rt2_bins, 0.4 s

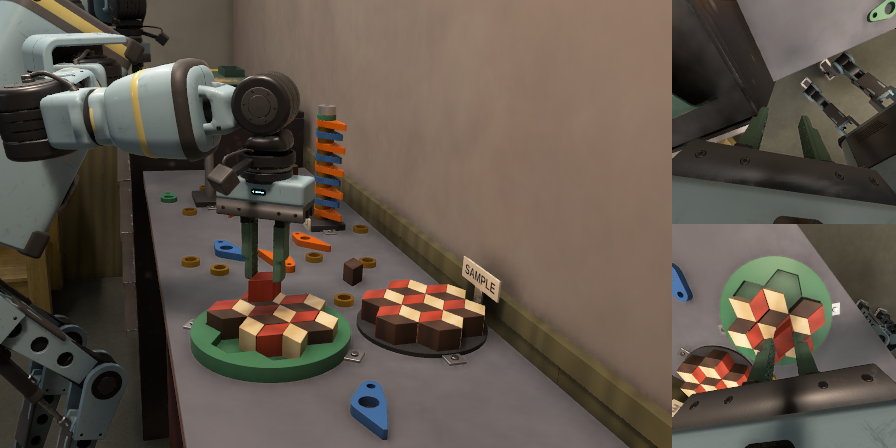R 63 -780 94, 0 -1 -100, -55 84 -1, 26. L 326 140 200, 0 1 -100, -87 -49 0, 43. Base. Camera -400 -1413 401, 65 70 -30, 75 -66 5

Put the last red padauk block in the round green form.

0 86 125 122 128 129 138 203 128 128 128 128 128 128 155 128 128 128
